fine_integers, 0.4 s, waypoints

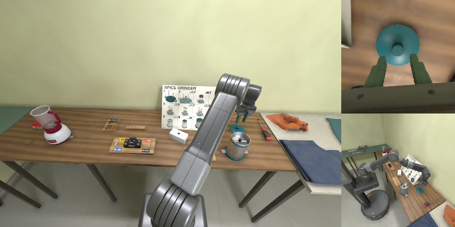R 630 -437 85, -1 1 -100, 25 -97 -1, 39. Base. Camera -82 0 738, 76 3 -65, 4 -100 0
63007,-43682,8490,-31088,-3872,129,3894,0,0,0

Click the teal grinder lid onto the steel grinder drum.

62892,-43503,2768,-31138,-4061,17,3894,3,0,0
